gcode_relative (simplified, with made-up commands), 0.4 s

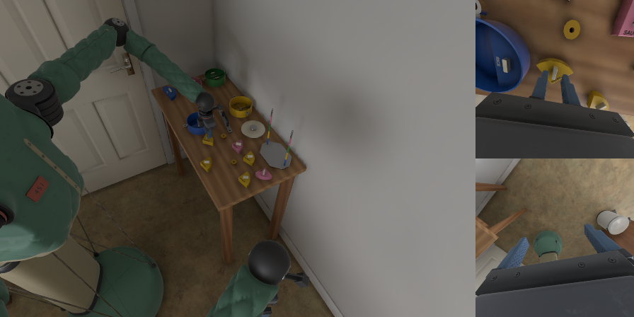R 760 -307 326, 0 0 -100, 0 -100 0, 110. L 603 525 60, 0 0 -100, 40 -92 0, 26. Base. Camera 672 -508 1129, 5 63 -78, 100 -6 2

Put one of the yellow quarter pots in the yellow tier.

T1 G91 G1 X0.4 Y-0.1 Z-0.3
T2 G91 G1 X0.7 Y0.2 Z-19.9
